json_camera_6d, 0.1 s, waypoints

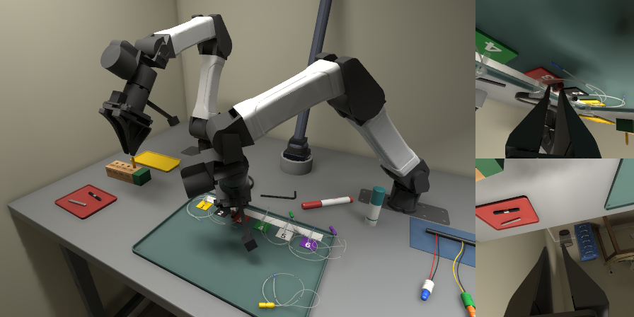R -262 -20 663, -31 94 -12, 86 22 -47, 19. L -11 125 648, -4 37 93, -99 10 -8, 13. Camera 422, -1 -89 -46
{"right": {"position": [-0.262, -0.020, 0.663], "rotation": [0.415, 0.246, 0.876, 0.855, 0.224, -0.467], "gripper": 0.019}, "left": {"position": [-0.011, 0.125, 0.648], "rotation": [0.127, 0.922, -0.366, -0.991, 0.103, -0.085], "gripper": 0.013}}

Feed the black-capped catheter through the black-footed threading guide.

{"right": {"position": [-0.262, -0.020, 0.663], "rotation": [0.423, 0.246, 0.872, 0.850, 0.226, -0.476], "gripper": 0.019}, "left": {"position": [-0.011, 0.124, 0.647], "rotation": [0.127, 0.922, -0.366, -0.991, 0.102, -0.086], "gripper": 0.013}}
